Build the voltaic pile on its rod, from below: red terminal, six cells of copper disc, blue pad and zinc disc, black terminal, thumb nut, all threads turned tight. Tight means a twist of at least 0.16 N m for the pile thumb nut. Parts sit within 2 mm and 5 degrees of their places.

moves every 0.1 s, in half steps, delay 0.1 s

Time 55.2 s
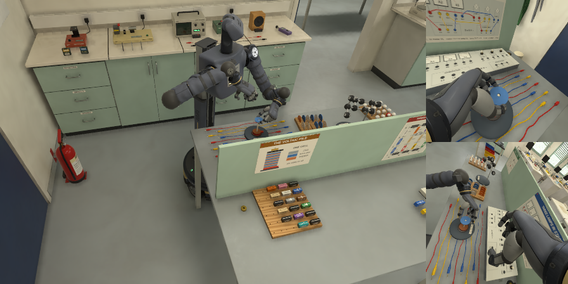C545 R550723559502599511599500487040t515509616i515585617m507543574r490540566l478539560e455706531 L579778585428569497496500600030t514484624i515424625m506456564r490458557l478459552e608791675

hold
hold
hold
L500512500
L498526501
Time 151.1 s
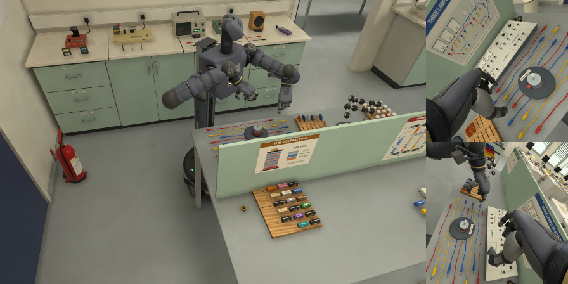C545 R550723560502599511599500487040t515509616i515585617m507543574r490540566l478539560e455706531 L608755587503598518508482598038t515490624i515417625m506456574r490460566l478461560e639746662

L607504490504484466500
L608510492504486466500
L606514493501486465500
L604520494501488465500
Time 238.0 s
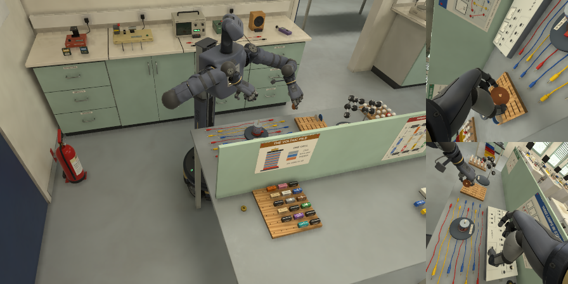C545 R550723559502599511599500487040t515509616i515585617m507543574r490540566l478539560e455706531 L635767611532594509482496598029t515484624i515424625m506456564r490457557l479459553e642749701

L436480467494508538500
L433484467496508537500
L433490467497508539500
L433492467497510539500
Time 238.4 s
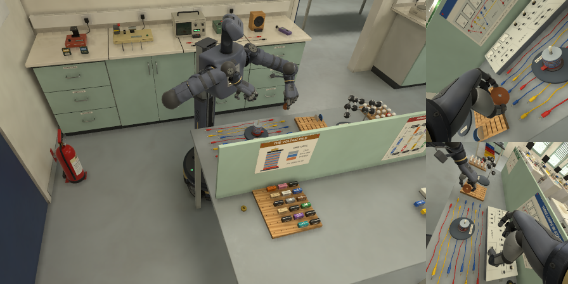C545 R550723560502599511599500487040t515509616i515585617m507543574r490540566l478539560e455706531 L620763604504600505489496599029t514484624i515424625m506456564r490457557l479459553e642751692

L433496467497510539500
L433500467497508539500
L433504467497508539500
L433508467497506539500
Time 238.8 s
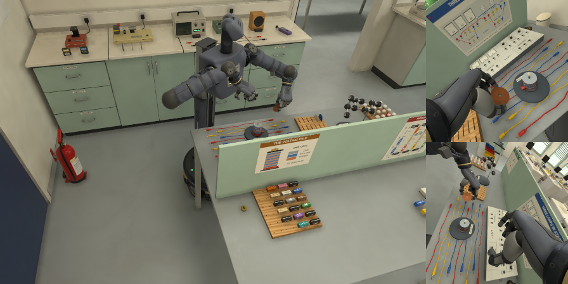C545 R550723559502599511599500487040t515509616i515585617m507543574r490540566l478539560e455706531 L604762596476597503497496600029t514484624i515424625m506456564r490457557l479459553e640756684

L433512467497506539500
L436516467498504538500
L442520471498500538500
L446526473497498539500
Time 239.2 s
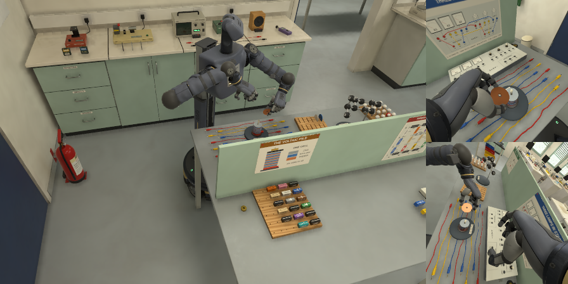C545 R550723559502599511599500487040t515509616i515585617m507543574r490540566l478539560e455706531 L589765589450587503501497600029t514484624i515424625m506456564r490457557l479459553e635764678

L456532479496494537500
L467536486496490534500
L484536495497492523500
L495532503t502493499
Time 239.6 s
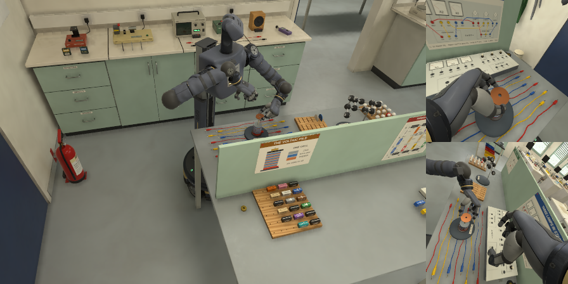C545 R550723559502599511599500487040t515509616i515585617m507543574r490540566l478539560e455706531 L580772585430571498497499600029t514484624i515424625m506456564r490457557l479459553e628775679

L500520504499498503500
hold
L500500500
hold
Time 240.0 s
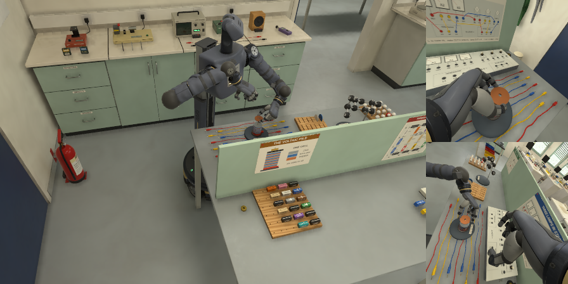C545 R550723559502599511599500487040t515509616i515585617m507543574r490540566l478539560e455706531 L580775585428569497496500600029t515484624i515424625m506456564r490457557l479459553e625779682

hold
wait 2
L501502497
L500506496
L497510495
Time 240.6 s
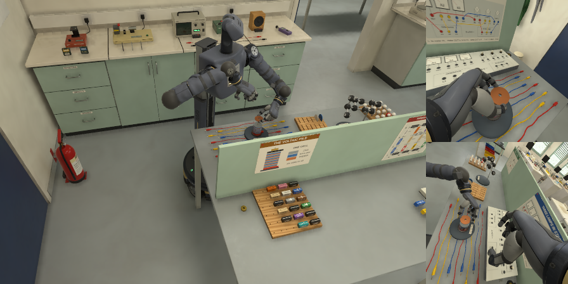C545 R550723559502599511599500487040t515509616i515585617m507543574r490540566l478539560e455706531 L580775585428569497496500600029t515484624i515424625m506456564r490457557l479459553e625779682

L497512495
L499508498
L501506502t499493499i501507499
hold
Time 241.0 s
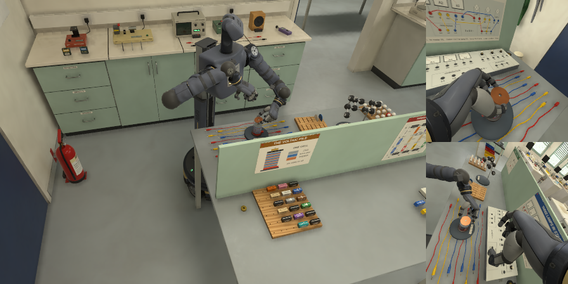C545 R550723560502599511599500487040t515509616i515585617m507543574r490540566l478539560e455706531 L579777584428569497496500600029t516484624i515424625m506456564r490457557l479459553e624779681

hold
hold
hold
hold
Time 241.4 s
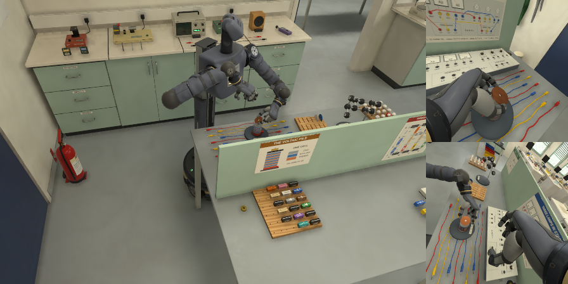C545 R550723559502599511599500487040t515509616i515585617m507543574r490540566l478539560e455706531 L579777584428569497496500600029t515484624i515425625m506456564r490457557l479459553e624779682

L500492500
L500484500
L503480498
L511480496
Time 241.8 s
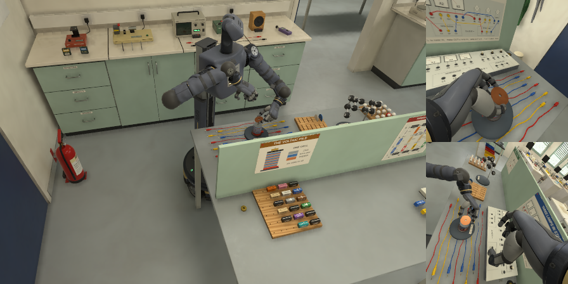C545 R550723559502599511599500487040t515509616i515585617m507543574r490540566l478539560e455706531 L579776584428569497496500600029t514484624i515425625m506456564r490457557l479459553e625779681

L526484490
L537490484
L539494483
L532496487
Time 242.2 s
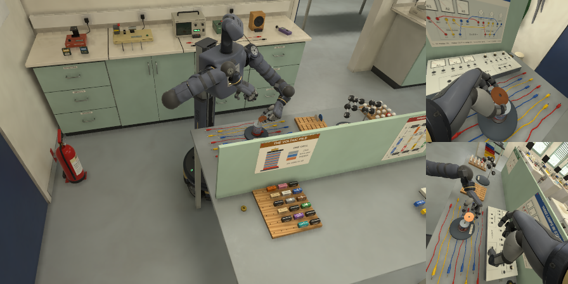C545 R550723559502599511599500487040t515509616i515585617m507543574r490540566l478539560e455706531 L585773582428569497496500600029t514484624i515425625m506456564r490457557l479459553e627777679

L517496493
hold
hold
hold
hold
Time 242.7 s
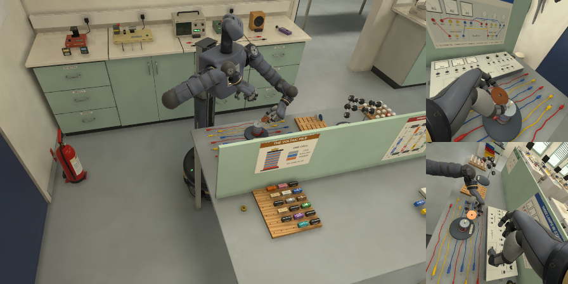C545 R550723559502599511599500487040t515509616i515585617m507543574r490540566l478539560e455706531 L588772580428569497496500600029t514484624i515425625m506456564r490457557l479459553e627775678

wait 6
L497502504499500503500t502492499
L494504506499500507500
L492506507499500514500
L491506508498500517500
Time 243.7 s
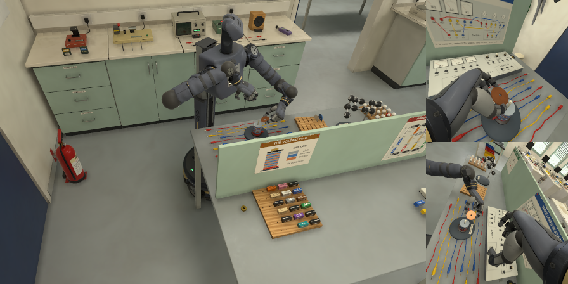C545 R550723559502599511599500487040t515509616i515585617m507543574r490540566l478539560e455706531 L588773581426568497496500600029t515484624i515425625m506456564r490457557l479459553e627776679

L490506510500500516500
L490506510500500516500
L489506509498500517500
L489508509499500519500
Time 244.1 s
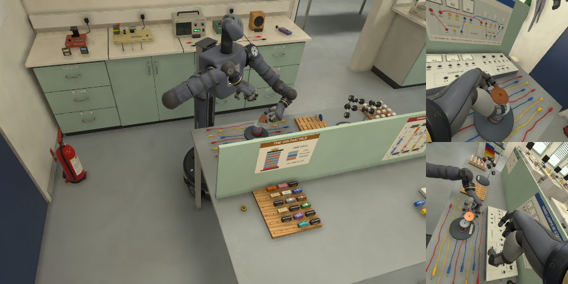C545 R550723559502599511599500487040t515509616i515585617m507543574r490540566l478539560e455706531 L585774583419558496496500600029t515484624i515425625m506456564r490457557l479459553e624780682

L489508509501500518500
L489506509500500516500
L489506509499500514500
L491506505500500512500
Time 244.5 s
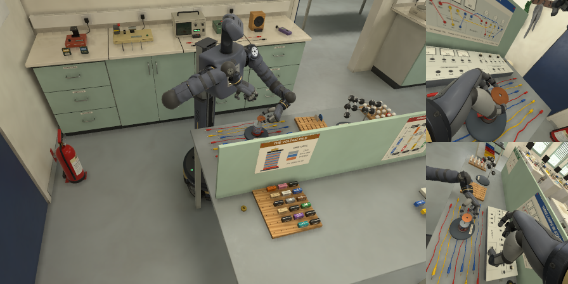C545 R550723559502599511599500487040t515509616i515585617m507543574r490540566l478539560e455706531 L583775585412547496496500600029t515484624i515425625m506456564r490457557l479459553e620784685

L492506502
L494506497
L493508495
L493510495
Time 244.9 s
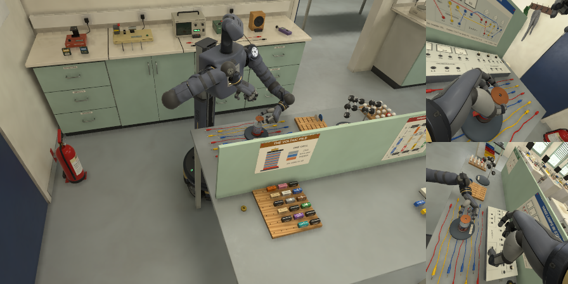C545 R550723559502599511599500487040t515509616i515585617m507543574r490540566l478539560e455706531 L581776585410542496496500600029t515484624i515425625m506456564r490457557l479459553e618785686

L497508499
L501504502
hold
hold
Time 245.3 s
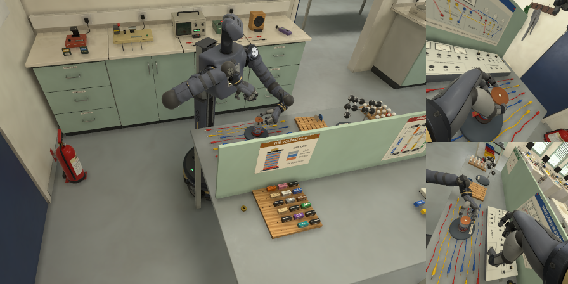C545 R550723559502599511599500487040t515509616i515585617m507543574r490540566l478539560e455706531 L580778585410543496496500600029t515484624i515425625m506456564r490457557l479459553e617786686

hold
hold
hold
L501514502t500493499
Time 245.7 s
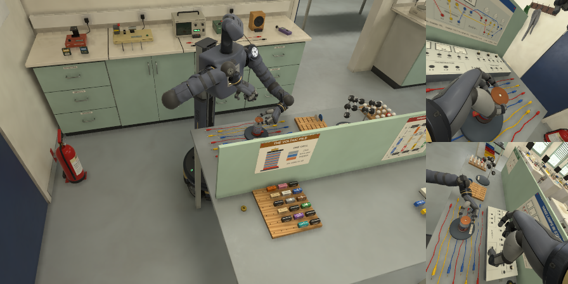C545 R550723559502599511599500487040t515509616i515585617m507543574r490540566l478539560e455706531 L580778585410543496496500600029t515484624i515424625m506456564r490457557l479459553e617786686

L501530502
L500536500
L500532500t500495500i501505500
L500522500t500498500i500502500
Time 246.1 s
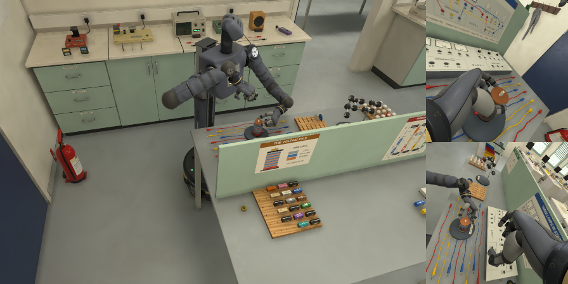C545 R549723559502599511599500487040t515509616i515585617m507543574r490540566l478539560e455706531 L580783585410542496496500600029t515484624i515424625m506456564r490457557l479459553e616787687

L500510500t500501500i500499500
Lt501502500i500498500
Lt500503500i500497500
Lt500504500i500496500
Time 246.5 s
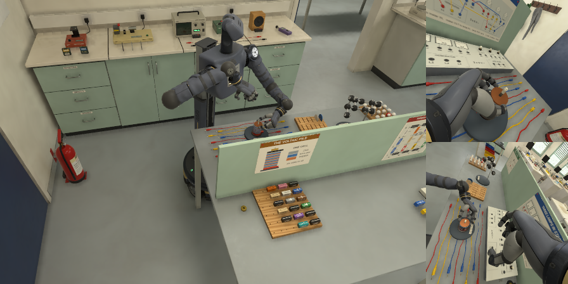C545 R550723559502599511599500487040t515509616i515585617m507543574r490540566l478539560e455706531 L580786585410542496496500600031t515485624i515423625m506456564r490457557l479459553e615788687

Lt500504500i500495500m500501504r500500502l500501502
Lm500500506r500503504
Lm500500506r500503504l500501505
L500498500m500500506r500501503
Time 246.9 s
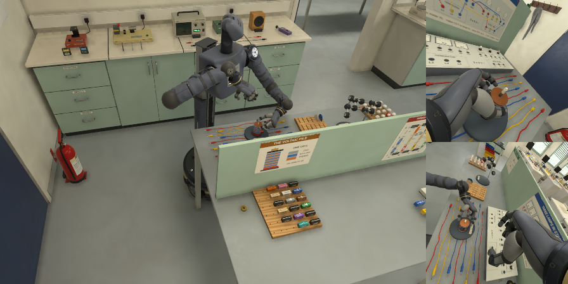C545 R550723559502599511599500487040t515509616i515585617m507543574r490540566l478539560e455706531 L580786585410543496496500600037t515489624i515418626m506457568r490458559l478460554e615788687

L500490500500500496500r500500502l501500504
L498480501499500487500m500500503r500500502
L498464501501500477500r500500502
L497452502501500469500r500500502l500500501
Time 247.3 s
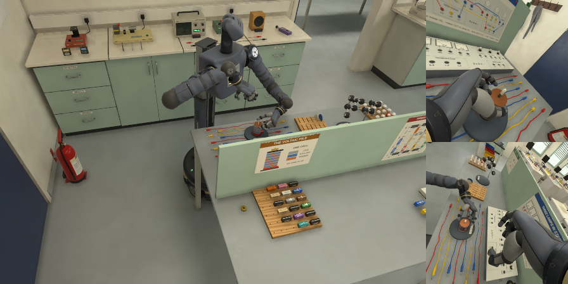C545 R550723559502599511599500487040t515509616i515585617m507543574r490540566l478539560e455706531 L580784585412546496496500600038t515490624i515417626m506457574r490460563l479461558e616787687

L496442500501500465500r500500502
L498442501502502462500r500500502
L515446506503506461500
L534452511504510463500
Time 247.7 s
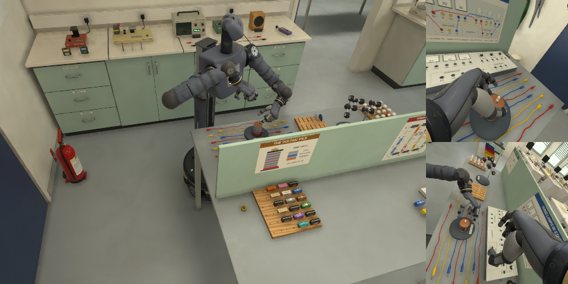C545 R550723559502599511599500487040t515509616i515585617m507543574r490540566l478539560e455706531 L580773585426567497496500600038t515490624i515417626m506456574r490460565l479461559e625779682

L557460520503508464500
L575468527503504464500
L588476533502502462500
L593480535502500462500
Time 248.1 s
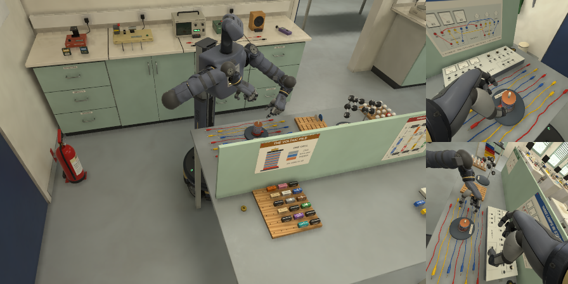C545 R550723559502599511599500487040t515509616i515585617m507543574r490540566l478539560e455706531 L592766589447585502501498600038t515490624i515417626m506456574r490460566l479461559e634766679

L596486536502496462500
L596490536503494464500
L597494537503494464500
L598496536503492464500
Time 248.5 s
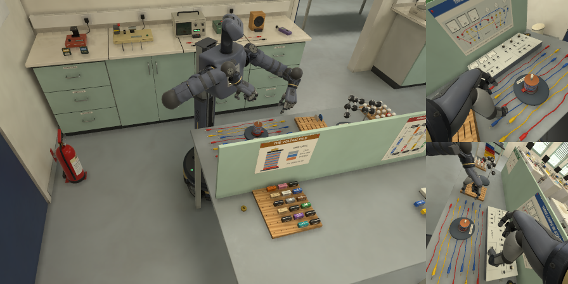C545 R550723559502599511599500487040t515509616i515585617m507543574r490540566l478539560e455706531 L613763596472596502498497600038t515490624i515417626m506456574r490460566l479461559e640757687

L598500536503492464500
L597504537504492466500
L597506537505492465500
L598510535504492463500
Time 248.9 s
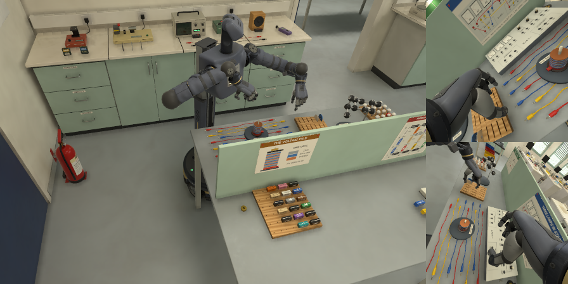C545 R550723559502599511599500487040t515509616i515585617m507543574r490540566l478539560e455706531 L636763604497600503491496600038t515490624i515417626m506456574r490460566l479461559e642751697

L598514535504492463500
L596518536504492463500
L595522534504494463500
L592528533504496463500
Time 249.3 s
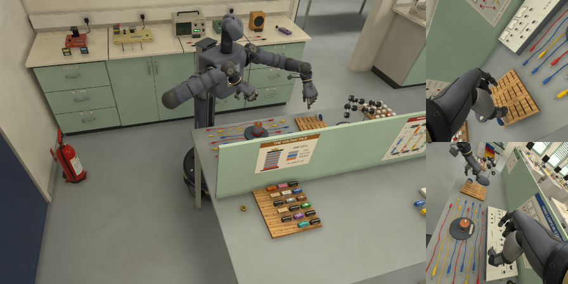C545 R550723559502599511599500487040t515509616i515585617m507543574r490540566l478539560e455706531 L658765612523597508484496599038t515490624i515417626m506456574r490460566l479461559e642748705

L589534532506498462500
L587542532505500460500
L577552528503504461500
L567564525503506464500
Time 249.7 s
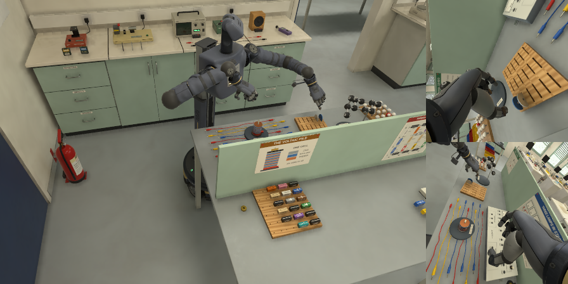C545 R550723559502599511599500487040t515509616i515585617m507543574r490540566l478539560e455706531 L678772619549587512481497598038t515490624i515417626m506456574r490460566l479461559e639749713

L548574519501508469500
L529578511500510475500
L512564505e487516514
L503544501500502496500
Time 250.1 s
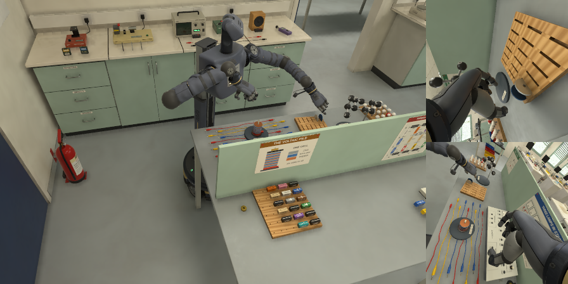C545 R550723560502599511599500487040t515509616i515585617m507543574r490540566l478539560e455706531 L690787623567573510486500599038t515490624i515417626m506456574r490460566l479461559e635753719

L499520498
hold
hold
hold
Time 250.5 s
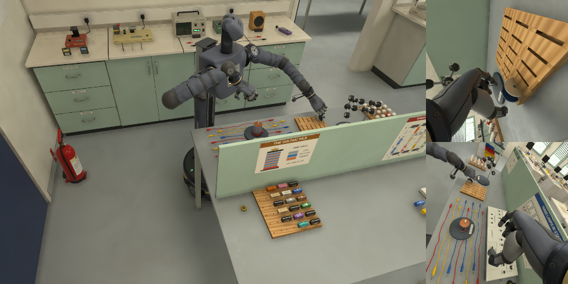C545 R550723559502599511599500487040t515509616i515585617m507543574r490540566l478539560e455706531 L690792623569572509487500599038t515490624i515417625m506456574r490460566l479461559e634755720

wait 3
L500508500
L501518502
L501528502
L500532500
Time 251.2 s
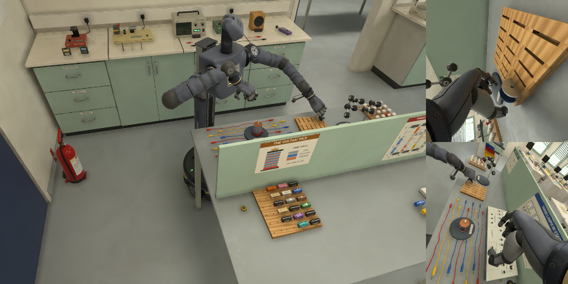C545 R550723559502599511599500487040t515509616i515585617m507543574r490540566l478539560e455706531 L690795623569572509487500599038t515490624i515417625m506456574r490460566l479461559e634755720

L499530498
L500522500t500496500i500504500
L500514500t500495500i500505500
L500508500
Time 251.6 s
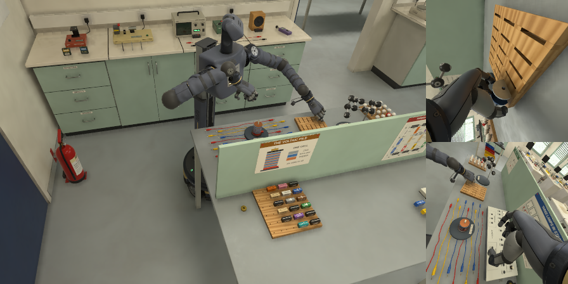C545 R550723559502599511599500487040t515509616i515585617m507543574r490540566l478539560e455706531 L690801623569572509487500599036t515488624i515419626m506456574r490460566l479461559e633758719

Lt500496500i500505500
Lt500496500i500505500
Lt500501500i500501500
Lt500496500i500504500m500500499r500500499
